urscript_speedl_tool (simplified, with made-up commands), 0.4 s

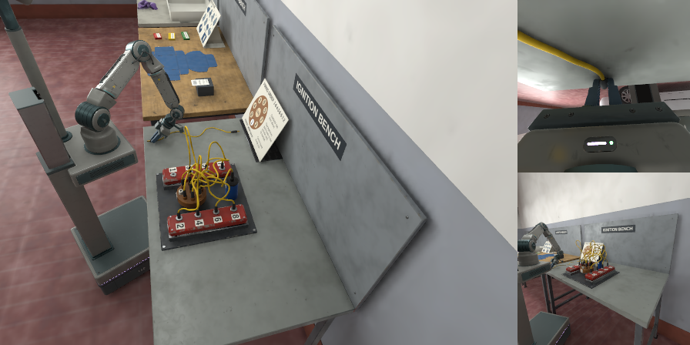R -499 1195 1408, -64 75 -20, 29 0 -96, 14. Base. Camera 1210, 6 71 71, 100 -9 0

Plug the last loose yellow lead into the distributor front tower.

speedl(in_tool([-0.041, 0.002, -0.047, 0.00, 0.00, 0.00]), a=5)
rq_move(255)
set_base([0.000, 0.000, 0.000])
